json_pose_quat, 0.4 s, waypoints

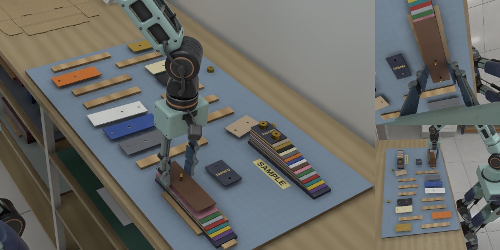R 395 -345 68, 0 0 -100, -100 -1 0, 49. Base. Camera -142 -1113 894, 47 65 -60, 83 -55 5
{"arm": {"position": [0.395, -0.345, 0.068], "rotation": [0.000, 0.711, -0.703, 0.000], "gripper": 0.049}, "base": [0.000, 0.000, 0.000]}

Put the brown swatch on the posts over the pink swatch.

{"arm": {"position": [0.395, -0.345, 0.060], "rotation": [0.001, 0.710, -0.704, 0.000], "gripper": 0.045}}
